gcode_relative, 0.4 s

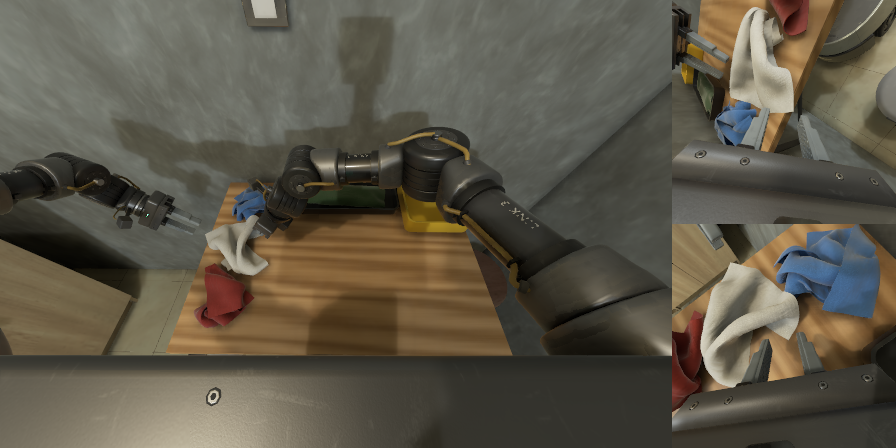R 498 206 54, 22 49 -85, 91 -41 0, 36. L 507 427 40, -7 -74 -67, -15 67 -73, 40. Base. Head 0 55. Camera 122 1 603, 57 0 -82, 0 -100 0

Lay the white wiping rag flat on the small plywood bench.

T1 G91 G1 X12.9 Y31.5 Z-23.1 A-1.6 B0.9 C-5.3 S35.6
T2 G91 G1 X-2.6 Y-28.0 Z-25.7
